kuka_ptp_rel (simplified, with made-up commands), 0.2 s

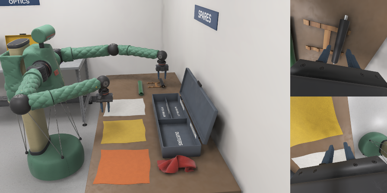R joints 92 84 -88 117 92 -93 -59, 614 -541 878, 0 0 -100, -100 -3 0, 32. L joints 94 12 -96 43 97 -89 -56, 1061 81 873, 0 0 -100, 100 4 0, 49. Torso joints 507. Base. Camera 849 -2092 1686, 2 91 -42, 100 -3 -2

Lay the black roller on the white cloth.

L: PTP_REL {A1 -0.60, A2 0.04, A3 0.07, A4 0.09, A5 -0.36, A6 0.47, A7 0.06}
